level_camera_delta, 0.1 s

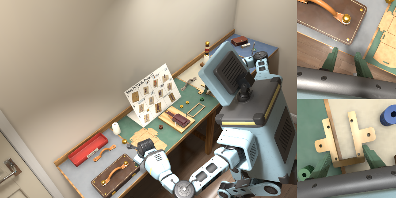R 329 1395 1539, -25 94 24, 73 2 69, 75. L -192 1282 838, -29 94 19, 55 0 84, 41. Base. Camera 2213, -7 68 73, 99 11 0

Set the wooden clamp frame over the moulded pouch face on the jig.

R500482499500500500493 L500500500 B500500500
